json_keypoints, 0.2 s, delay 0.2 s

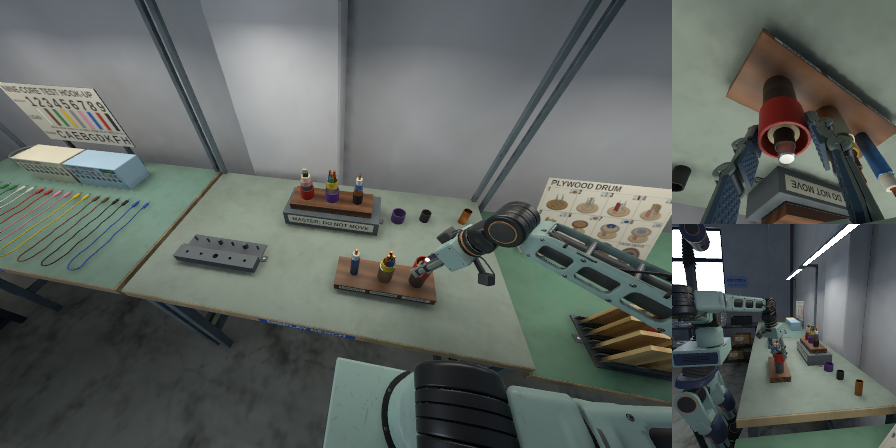R 386 -44 988, 23 26 -94, -76 65 0, 52. Base. Head 10 48. Camera -2 149 1553, 66 12 -74, 17 -98 0
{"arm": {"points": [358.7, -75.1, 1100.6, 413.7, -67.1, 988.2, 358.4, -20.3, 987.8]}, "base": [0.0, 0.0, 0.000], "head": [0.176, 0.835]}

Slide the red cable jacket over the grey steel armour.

{"arm": {"points": [358.5, -75.7, 1061.5, 410.2, -65.0, 949.2, 361.7, -23.8, 948.8]}, "base": [0.0, 0.2, 0.000], "head": [0.178, 0.834]}
